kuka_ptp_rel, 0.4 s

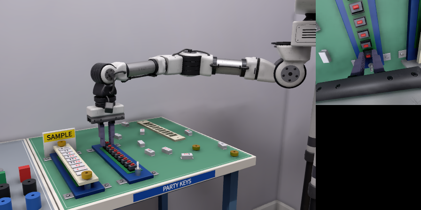R joints -8 95 -96 59 -83 87 -78, 765 401 854, 0 1 -100, 58 81 0, 19. Torso joints 580. Base. Camera 239 1177 1186, 39 -89 -22, -92 -40 -1

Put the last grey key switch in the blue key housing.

PTP_REL {A1 -0.05, A2 -0.49, A3 -0.28, A4 -0.07, A5 -0.25, A6 -0.45, A7 -0.02}
GRIP(11.5)
